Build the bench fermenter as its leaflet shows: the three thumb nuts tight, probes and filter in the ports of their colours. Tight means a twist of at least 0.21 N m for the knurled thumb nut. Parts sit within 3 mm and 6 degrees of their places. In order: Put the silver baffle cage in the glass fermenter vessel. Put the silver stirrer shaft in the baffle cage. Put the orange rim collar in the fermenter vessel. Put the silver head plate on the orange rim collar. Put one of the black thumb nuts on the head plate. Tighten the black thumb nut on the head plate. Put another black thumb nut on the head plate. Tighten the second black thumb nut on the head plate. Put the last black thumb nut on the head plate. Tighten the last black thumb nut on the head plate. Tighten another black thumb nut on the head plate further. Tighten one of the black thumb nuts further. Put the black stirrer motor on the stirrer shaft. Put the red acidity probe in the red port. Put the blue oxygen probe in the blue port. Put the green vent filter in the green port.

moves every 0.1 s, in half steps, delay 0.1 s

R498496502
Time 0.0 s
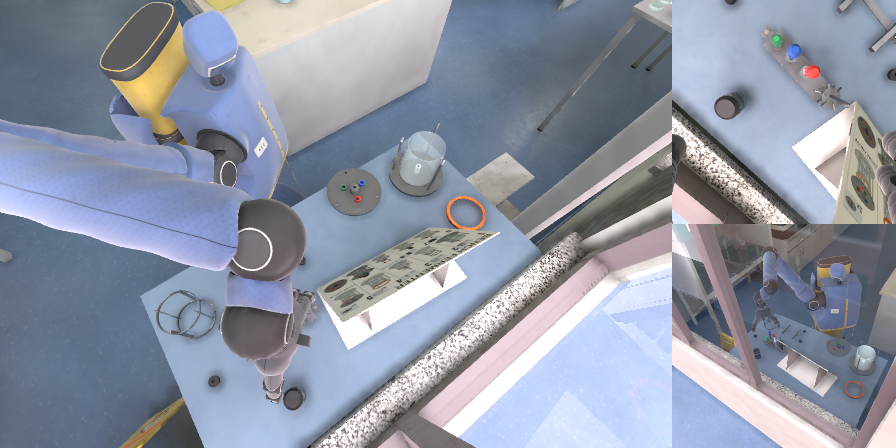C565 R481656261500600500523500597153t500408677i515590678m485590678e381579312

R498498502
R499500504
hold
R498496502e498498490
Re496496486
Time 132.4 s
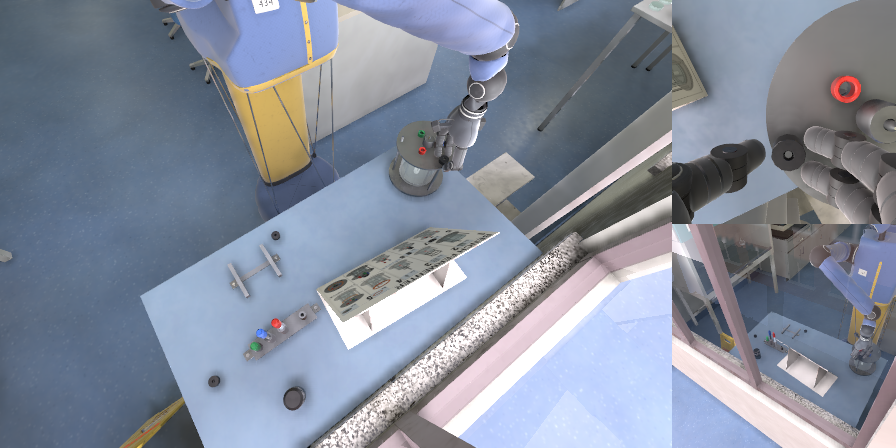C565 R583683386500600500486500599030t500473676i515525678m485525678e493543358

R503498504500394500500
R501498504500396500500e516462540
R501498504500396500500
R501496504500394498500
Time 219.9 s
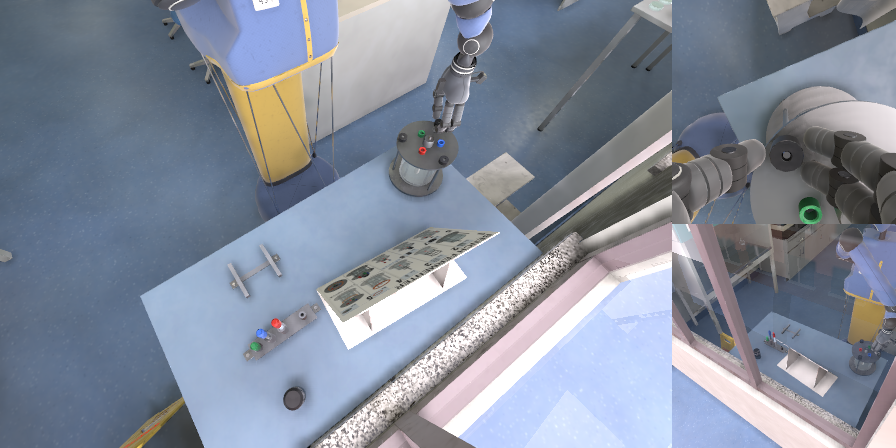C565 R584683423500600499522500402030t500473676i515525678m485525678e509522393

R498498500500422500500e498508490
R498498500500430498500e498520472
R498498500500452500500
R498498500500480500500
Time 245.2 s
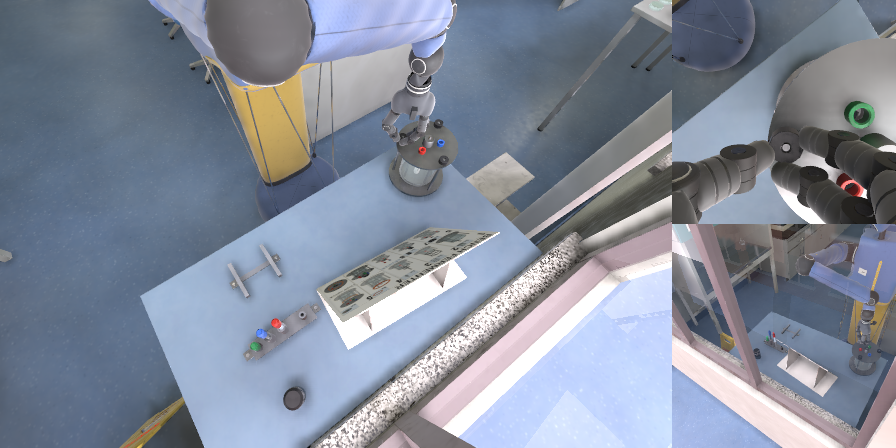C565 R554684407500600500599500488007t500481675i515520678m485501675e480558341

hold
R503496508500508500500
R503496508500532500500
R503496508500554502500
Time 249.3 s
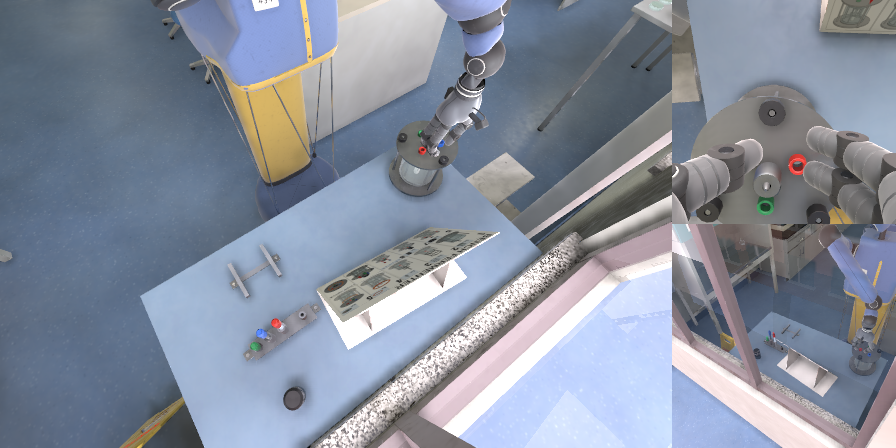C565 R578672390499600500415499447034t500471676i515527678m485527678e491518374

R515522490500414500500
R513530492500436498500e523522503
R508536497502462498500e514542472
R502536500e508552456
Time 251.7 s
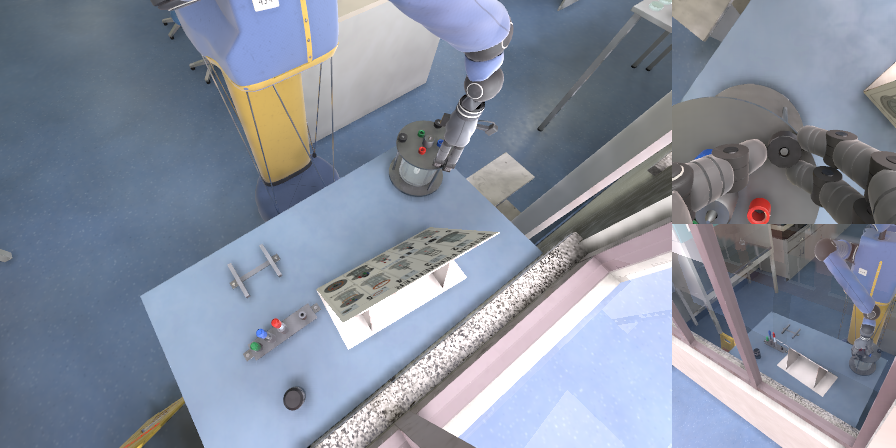C565 R582684387500600500465500406019t500474676i515520679m485512678e495534364

R501498504498510500500t500507498i500493497m500494497
R501498504498526500500t500514495i500487495m500490495
R503498506500548500500t500521492i500482493m500484492
R505498505500572500500t500520492
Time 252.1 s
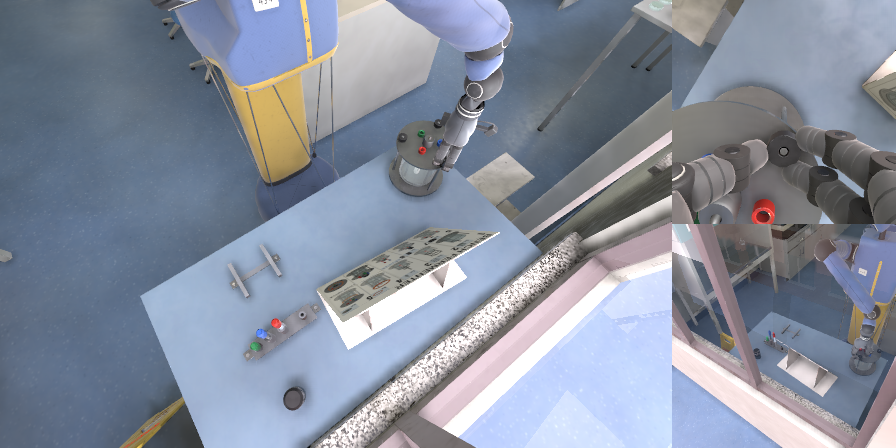C565 R582684388500600500456500410015t500477676i515518678m485509678e494535364

R505496505500590500500t500517493m500487494
R507496505500600500500t500519492i500481493m500486494
R509496503500602500500t500522490i500479491m500485492e498544474
R509496503500602500500e498542476
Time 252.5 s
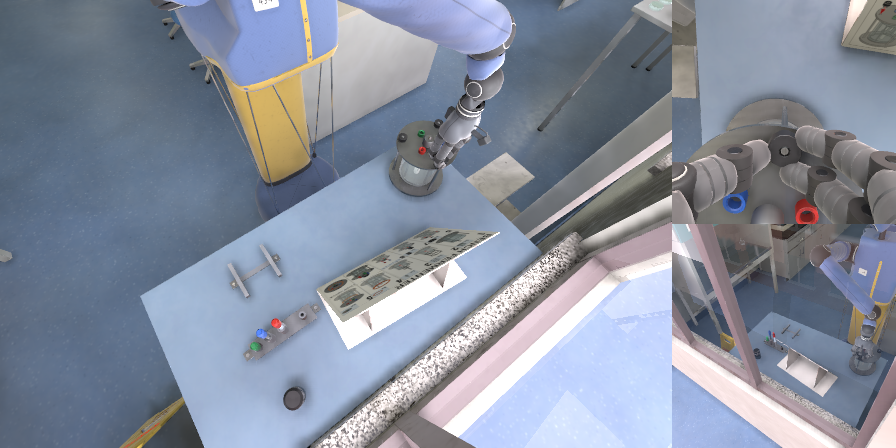C565 R582684388500600500408500461012t500478675i515518678m485508677e493545356

R508496501498602500500t500522490i500478491m500484492e498544476
R508496501500602500500i500477491e498546476
R508496499500604500500e497544478
R508496499500602500500e500534486
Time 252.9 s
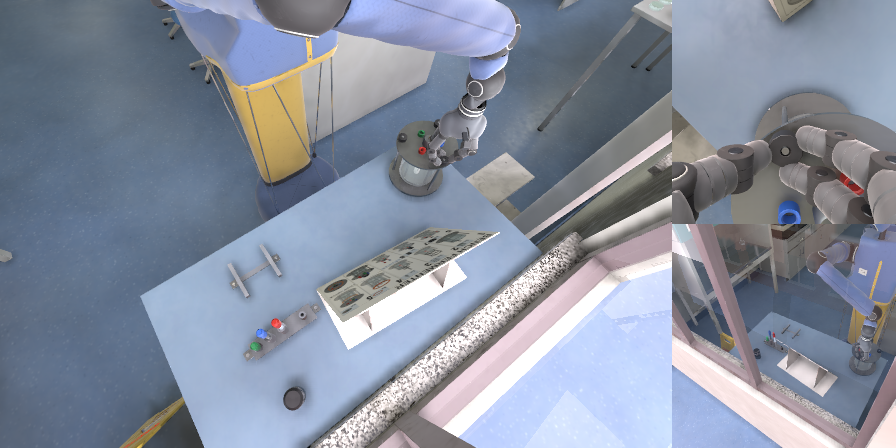C565 R583684388500600500403500526011t500479675i515519678m485507677e492552352

R506496497500594500500e498522490
R506496497498588500500
R506496497498592500500
R506496497500598500500
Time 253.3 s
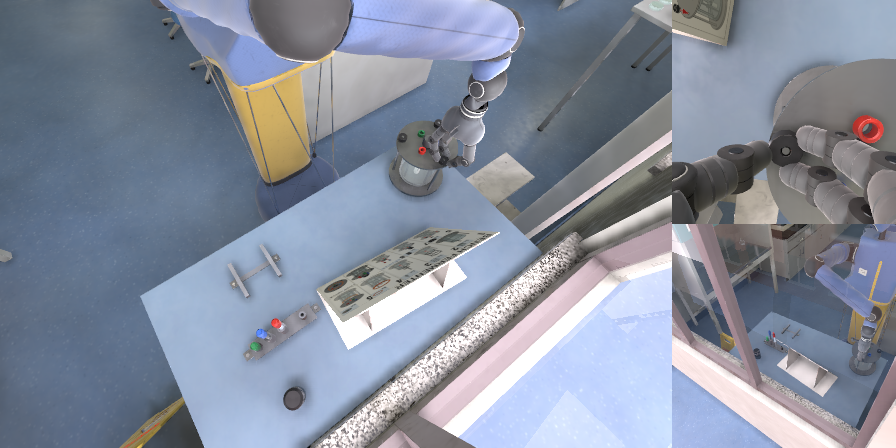C565 R584684388499600500444499583011t500479675i515519678m485507677e492557349

R504496497500598498500e496530486
R504496497498590498500e500496502
R504496497498570500500e503490506
R502496500500536500500m500487494
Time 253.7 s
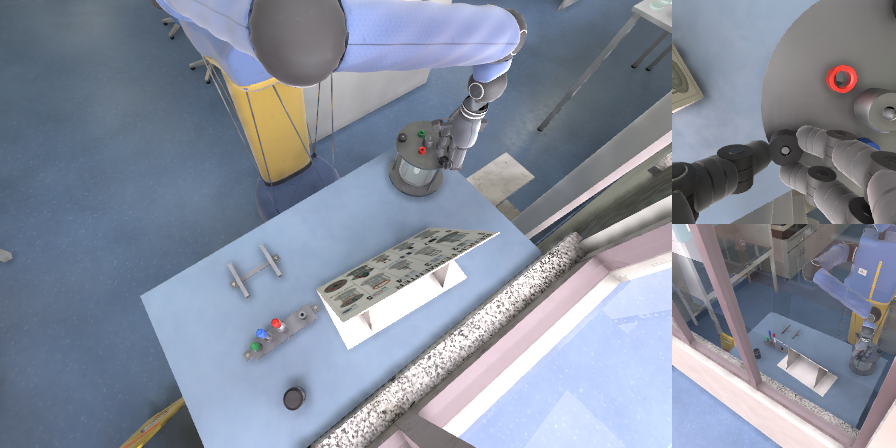C565 R584684387500600500515500599010t500479675i515519678m485504675e491561347

hold
Rm500490496
hold
R504496499498516500500
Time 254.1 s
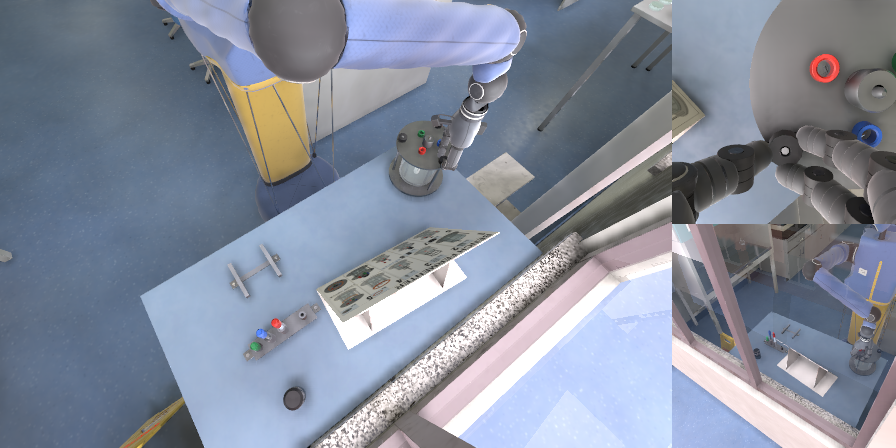C565 R584684387500600501524499597010t500479675i515519678m485504676e491562347

R504496499498544500500
R504496499498550498500i500474489
R500496500500530500500t500519492i500475489m500496499
Rt500515494i500477490m500506503
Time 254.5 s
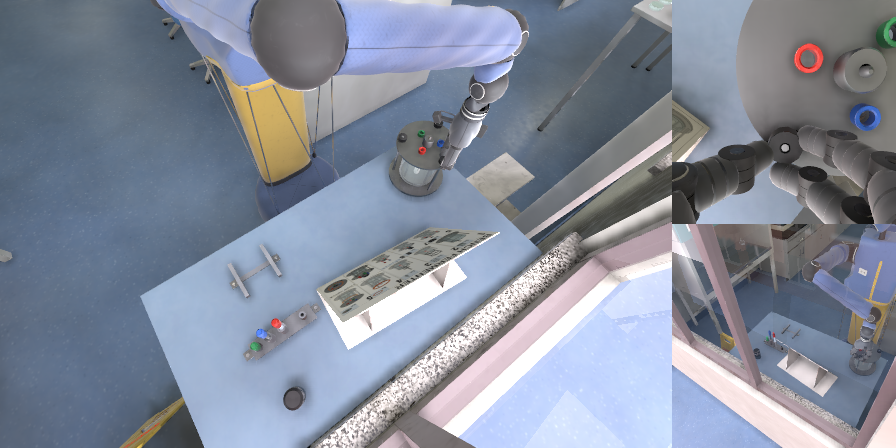C565 R584684386500600500547500588005t500481675i515519679m485497673e490565345

Rt500517493i500475489m500506503
Rt500519491i500473487m500503501
Rt500520491i500472487m500499499
hold
R501494504
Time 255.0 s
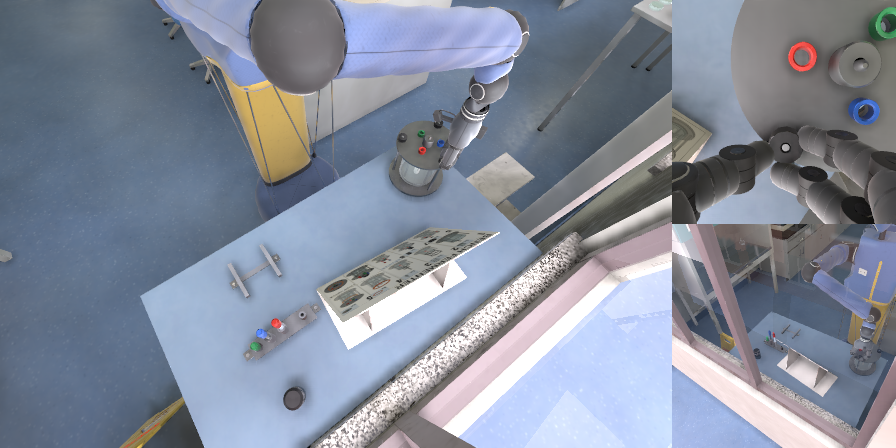C565 R584684386499600501549500587006t500481675i515520679m485499674e490565345

Rm500500501
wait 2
R499494504498500498500t500512496i500484494
R499494504498498500500t500501500i500498500
Rt500499500i500501500m500502500
R501492504500500500500t500498500i500502500m500503500e503494504
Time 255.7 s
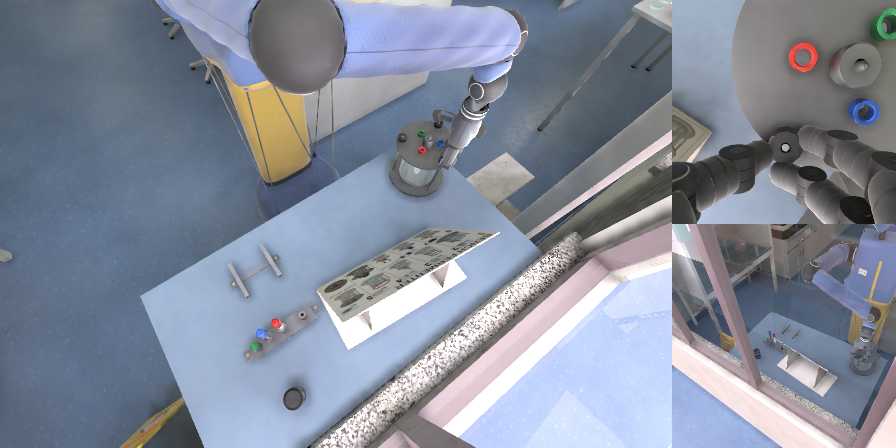C565 R584684386500600500547500588008t500480676i515521679m485500675e490564346

R501478504t500497499i500503499m500505499e502468512
R498456502t500493500i500506499m500513501e497440519
R493430495t500483500i500514499m500531502e484434513
R485412484t500478501i500518499m500531503
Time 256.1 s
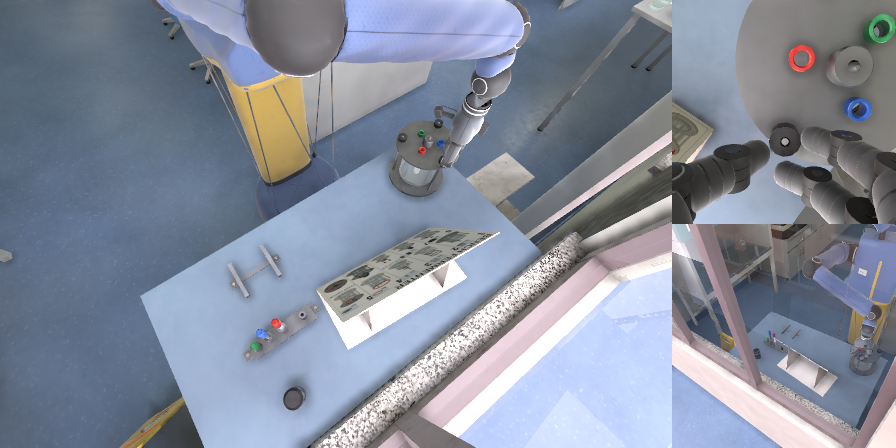C565 R584680386500600500548500588016t500476675i515524679m485505674e490557348

R474410463t500484501i500514500m500527502
R463418443t500494501m500515501e444446488
R455430430500500502500m500508501e437426497
R450436427e435432496
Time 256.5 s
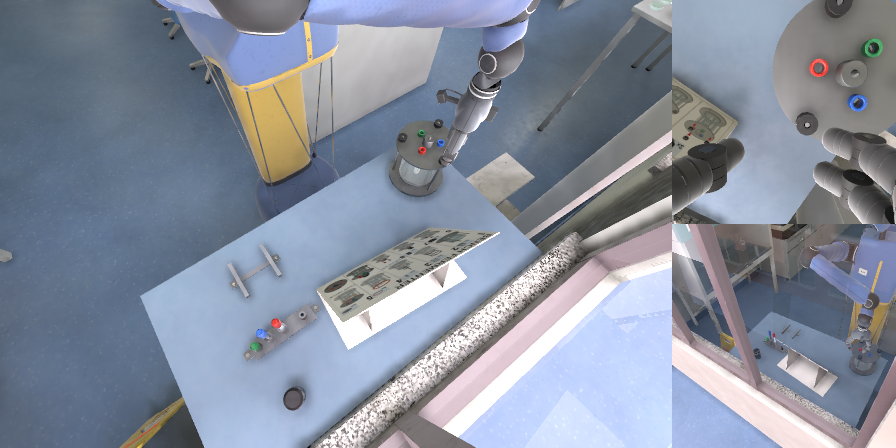C565 R578662378500600500548500588061t500456676i515541678m485538678e479544346

R446444423e431456484
R443454420m500501500e430474478
R442462414e432482478
R442466414e434486478
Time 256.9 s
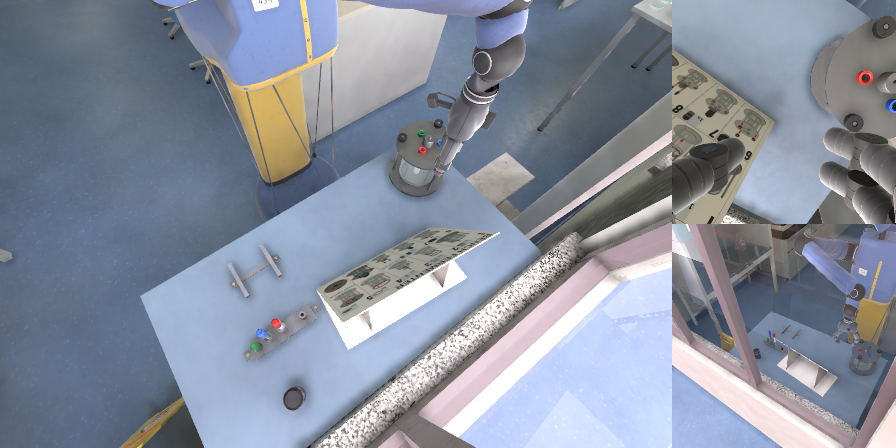C565 R567650361500600500547500588062t500457677i515541678m485541678e463532343

R443470416e436488479
R440474414e438490481
R440478414498502500500e441494483
R440480412e443498484
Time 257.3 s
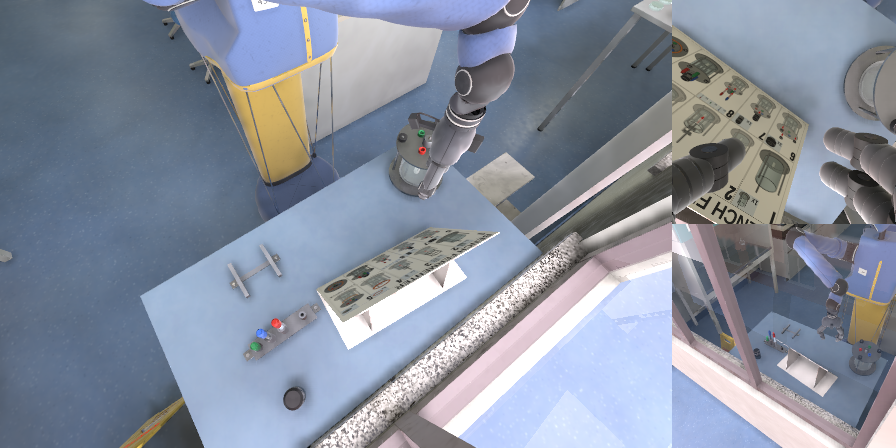C565 R554644342500600501547499588062t500457677i515541678m485541678e448529339

R440484412e447502486
R440488412e452502487
R440490410
R440494410
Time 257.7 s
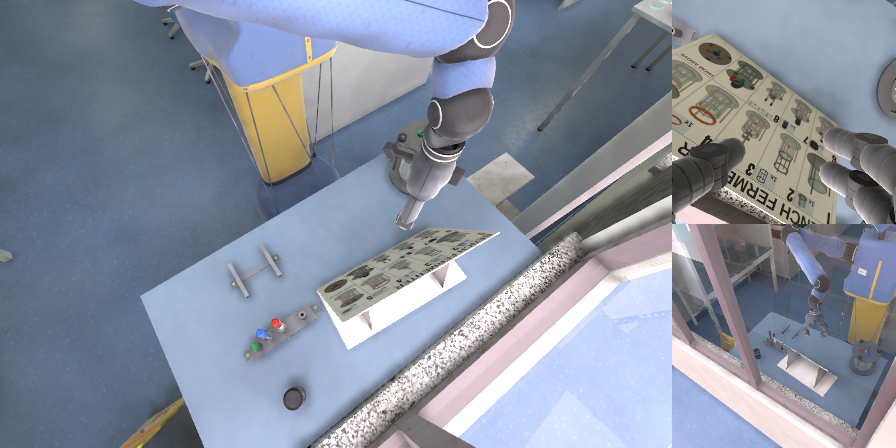C565 R540641322500600501548499588062t500457677i515541678m485541678e434528336

R440498412
R438500412e466508491
R438502410e471508492
R440504412e474512490
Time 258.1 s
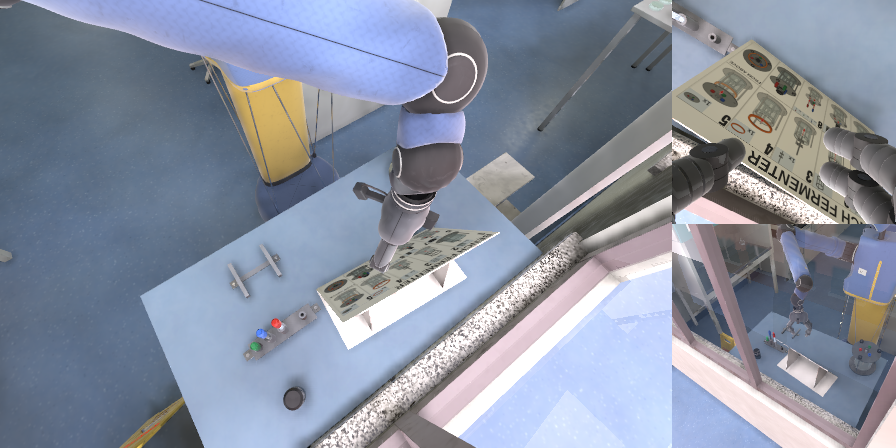C565 R527641302500600501548499588062t500457677i515541678m485541678e424530333

R440510414
R440514412
R440518412e481536479
R440522414496502503500
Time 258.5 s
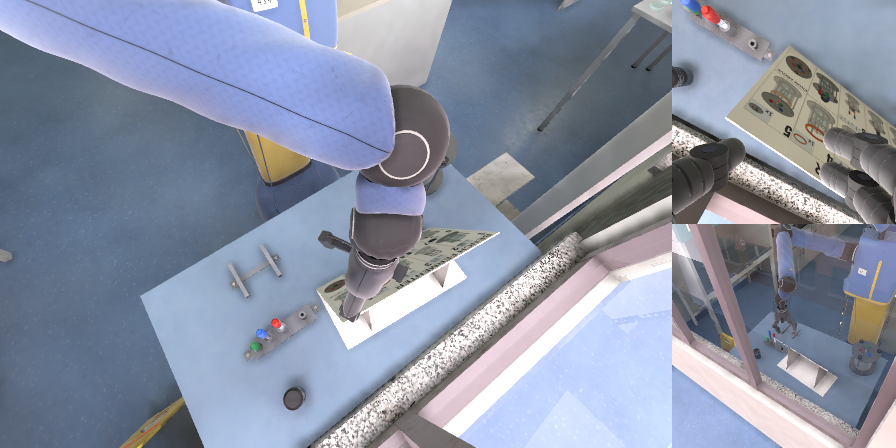C565 R513643282500600501548499588062t500457677i515541678m485541678e417532331

R443526416
R443532418
R445536419
R446544421e504540483
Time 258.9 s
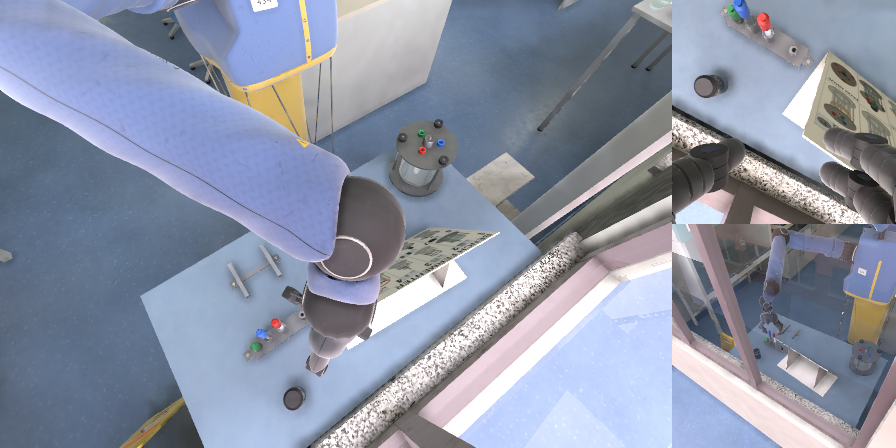C565 R499651261500600501549500587062t500457677i515541678m485541678e414541326

R446552423e507544483
R450558427e505564477
R455568432e504580473
R458578440
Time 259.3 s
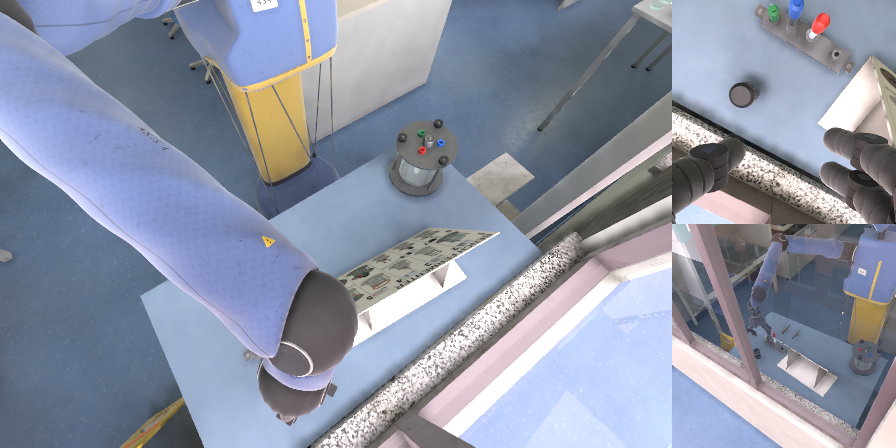C565 R489661246499600501549500587062t500457677i515541678m485541678e414548323

R466586451
R474590463498500498500e511582478
R485586478e503588479
R488576488e505580483
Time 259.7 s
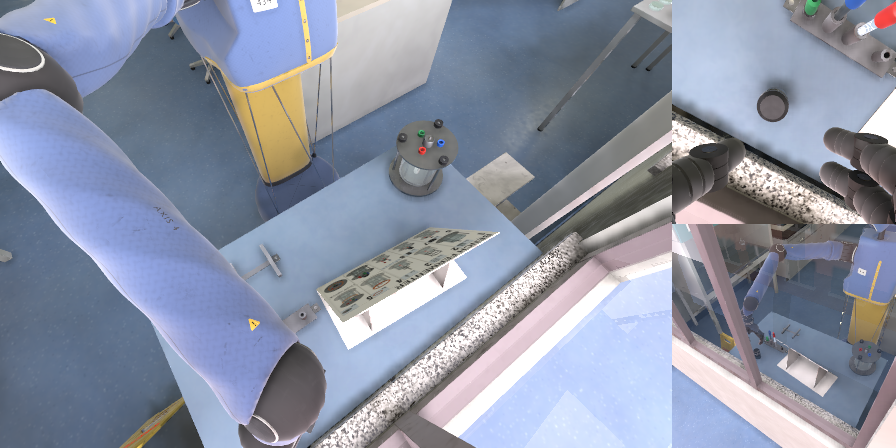C565 R480682233500600501549499587062t500457677i515541678m485541678e415568318

R495558497e510560488
R498538502
R501516506
R503502504
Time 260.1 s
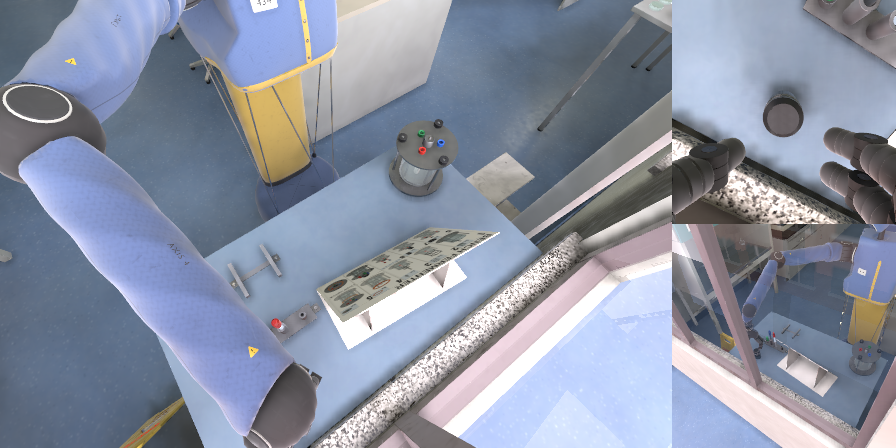C565 R479693232500600501549500587062t500457677i515541678m485541678e415575316

hold
hold
R495510505
R487526506
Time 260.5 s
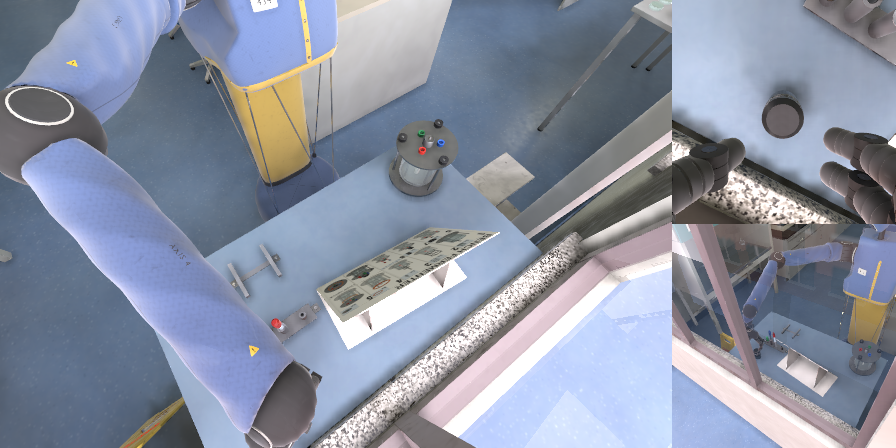C565 R479694232500600500549500587062t500457677i515541678m485541678e415575316

R483540507
R483548509e493552493
R489548508e501554494
R495546505e507550495
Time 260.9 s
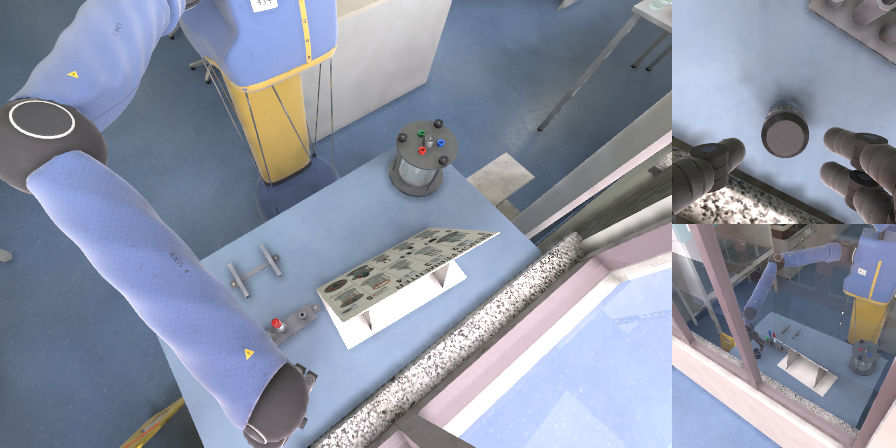C565 R476704232500600500549500587062t500457677i515541678m485541678e411583315

R501534504e520540497
R501528504e516530498
R501512504
hold
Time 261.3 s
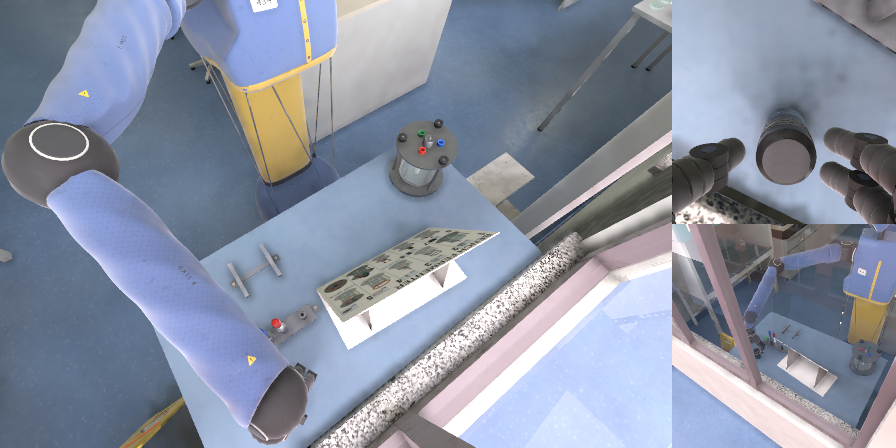C565 R475712232500600500549500587062t500457677i515541678m485541678e412587314

hold
R500498502t500504500i500495500m500496500
R500500502t500505500m500495500
Rt500505500i500495500m500495500
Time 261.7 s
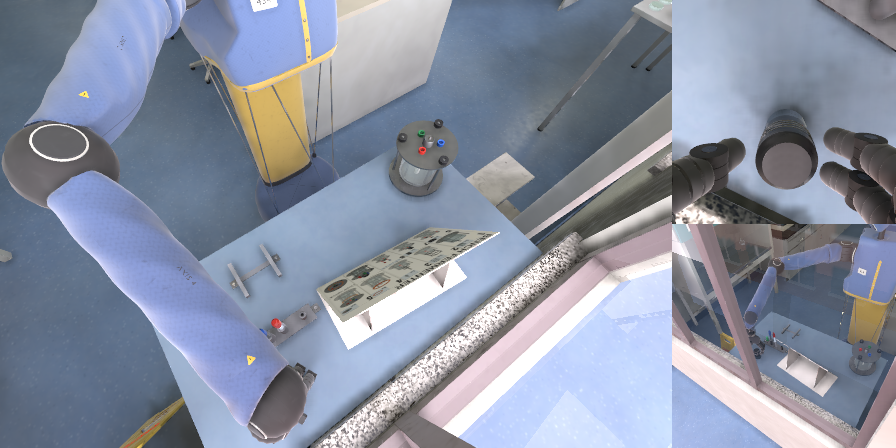C565 R475712232500600500549500587061t500458677i515541678m485541678e412587314

Rt500505500i500494500m500495500
Rt500505500i500494500m500495500
Rt500505500i500494500m500495500
Rt500505500i500494500m500495500
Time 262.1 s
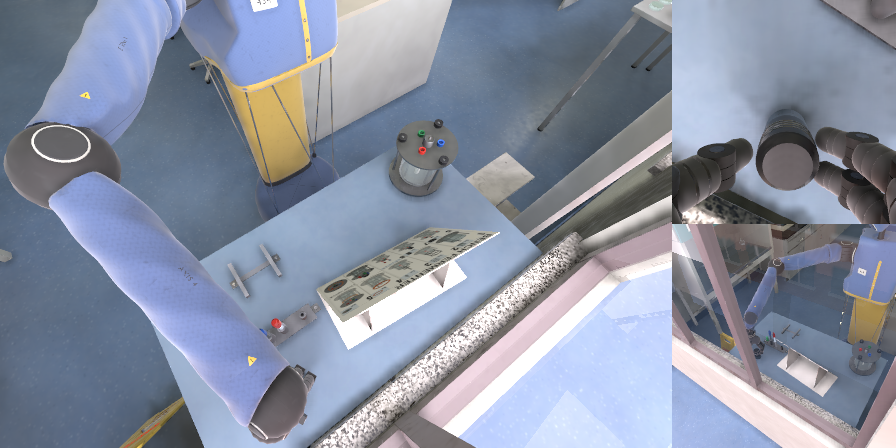C565 R475712232500600500549500587048t500464677i515534678m485535678e412588314

Rt500505500i500499500m500495500
Rt500505500m500499500
Rt500504499i500495499m500497499
Rt500512496i500488497m500490497
Rt500519493i500481495m500483495
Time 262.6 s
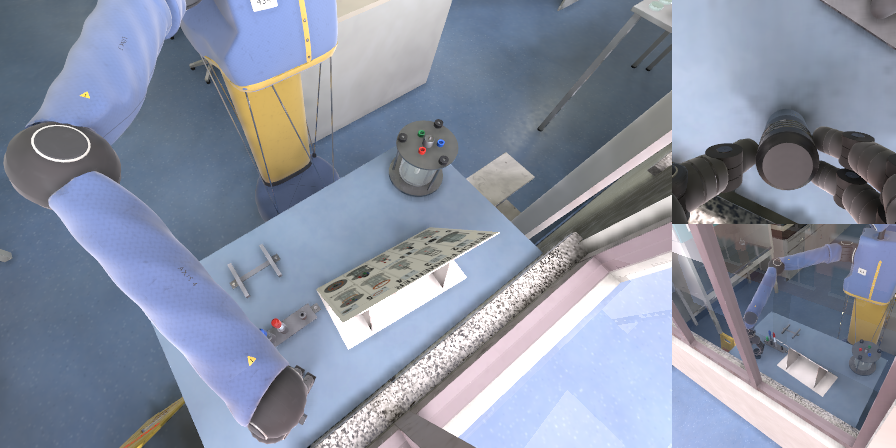C565 R475712232500600500549500587039t500469677i515531679m485531678e412588314

Rt500521492i500481494m500483495
R501494504t500521492i500481494m500482495
R501478504i500481494m500483495
R499456506
R502426514498502500500
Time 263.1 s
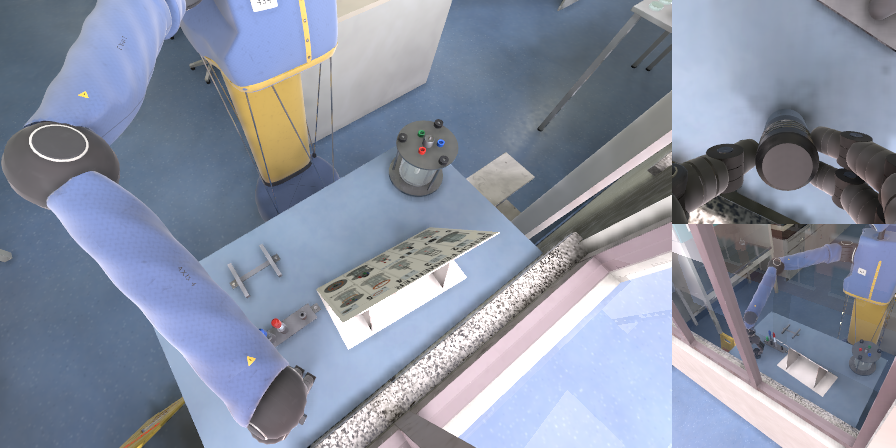C565 R475711232500600500549500587037t500470676i515530678m485530678e411587314

R504402526
R508392541
R511398557e479444509
R515410569
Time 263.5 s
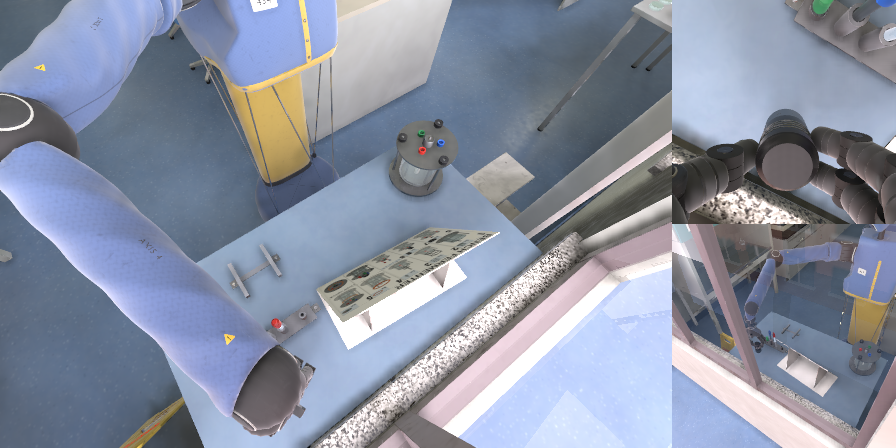C565 R476692238500600499550501587037t500470676i515530678m485530678e404577316

R516416578
R517424584
R522430590e479462511
R524434593e492444515
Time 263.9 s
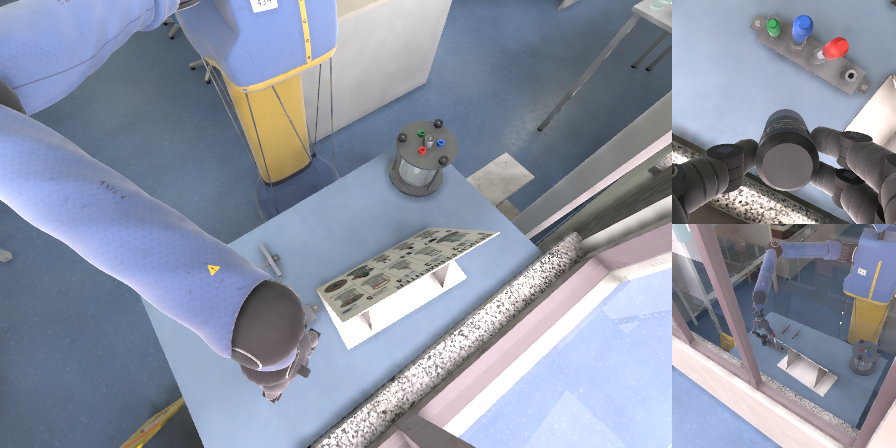C565 R480674257500600498550501587037t500470676i515530678m485530678e393563319

R527438597e496446515
R529442599e494464511
R530448601e500460514
R531452600e509450517
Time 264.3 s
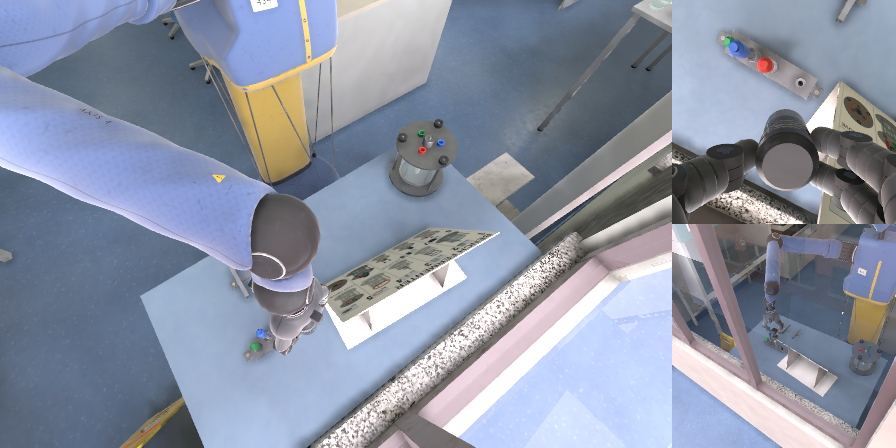C565 R486663277500600498550502587037t500470676i515530678m485530678e390552323

R536452602e512456514
R538456601e515474508
R540460601e517482505
R542464601e528464512
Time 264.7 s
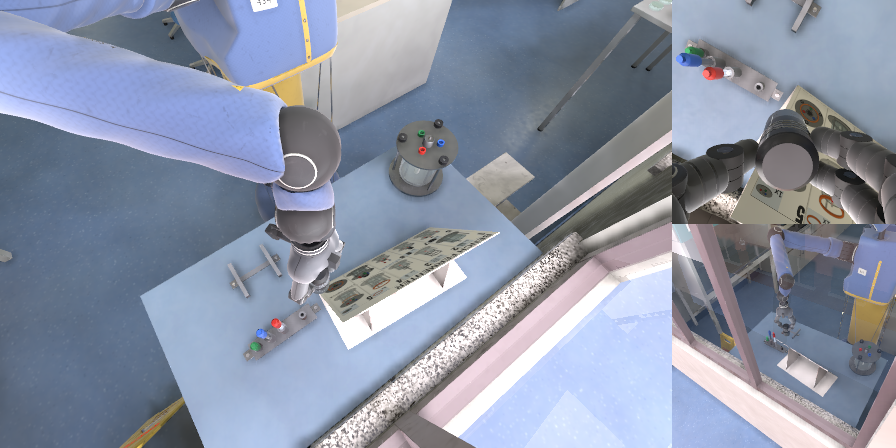C565 R494655298500600498550502587037t500470676i515530678m485530678e392544326

R546464600e535450519
R548464602e539458516
R550468602e540474510
R552472599e544482508
